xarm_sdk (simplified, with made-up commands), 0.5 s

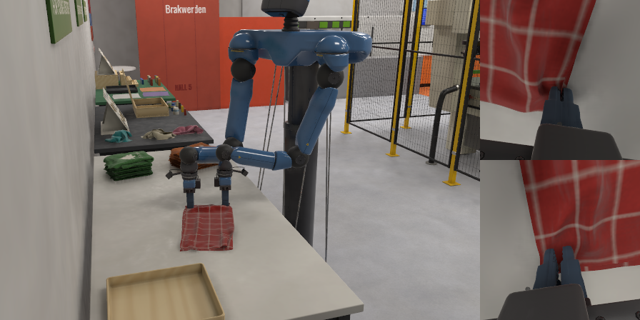R 484 -217 14, 1 0 -100, 80 60 1, 8. L 385 -104 14, 6 5 -100, -79 -61 -8, 2. Base. Camera 1836 961 800, -79 -53 -31, -56 83 0
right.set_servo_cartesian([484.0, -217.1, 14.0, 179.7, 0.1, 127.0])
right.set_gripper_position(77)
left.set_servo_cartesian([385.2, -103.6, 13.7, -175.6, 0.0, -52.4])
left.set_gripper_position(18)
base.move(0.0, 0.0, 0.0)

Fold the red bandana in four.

right.set_servo_cartesian([488.8, -213.8, 27.7, 176.8, 0.1, 127.6])
right.set_gripper_position(37)
left.set_servo_cartesian([380.0, -107.3, 28.1, -174.8, 0.5, -52.5])
left.set_gripper_position(10)
base.move(0.2, 0.1, 0.0)
